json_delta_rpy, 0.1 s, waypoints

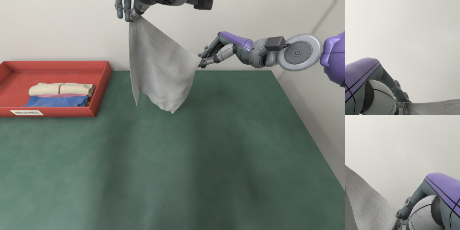R 519 -80 288, 3 76 -65, 94 20 28, 0, tips 13 45 124, 22 51 126, 3 48 124, -12 47 122. L 539 95 396, 35 42 -84, -87 -18 -46, 0, tips 15 -48 123, 22 -54 127, 5 -45 124, -13 -47 121. Base. Head 0 54. Camera 140 0 549, 59 0 -81, 0 -100 0

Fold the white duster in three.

{"right": {"position": {"x": -0.4, "y": -8.5, "z": 14.5}, "rotation": {"roll": -5.3, "pitch": 1.0, "yaw": 1.0}, "thumb": {"thumb_x": 7.4, "thumb_y": 37.2, "thumb_z": -22.2}, "index": {"index_x": -3.7, "index_y": -26.1, "index_z": -13.1}, "middle": {"middle_x": 2.2, "middle_y": -9.2, "middle_z": -5.1}}, "left": {"position": {"x": -3.3, "y": -0.1, "z": -0.4}, "rotation": {"roll": 0.1, "pitch": 1.2, "yaw": -1.4}, "thumb": {"thumb_x": 5.2, "thumb_y": -33.1, "thumb_z": -21.2}, "index": {"index_x": -3.8, "index_y": 25.9, "index_z": -12.9}, "middle": {"middle_x": 0.8, "middle_y": 9.0, "middle_z": -6.0}, "ring": {"ring_x": 0.0, "ring_y": -0.7, "ring_z": 0.1}}, "base": {"forward": 0.2, "left": 0.2, "turn_left": 0.0}, "head": {"pan": -0.1, "tilt": 0.0}}
